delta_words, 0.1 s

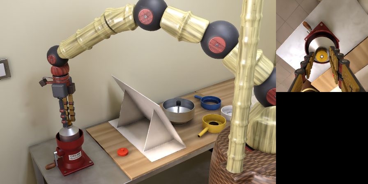R -316 652 1135, 0 100 0, 16 0 99, 38. Camera 1656, -1 43 90, 100 3 0

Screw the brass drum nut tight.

R right 0 ccw 6
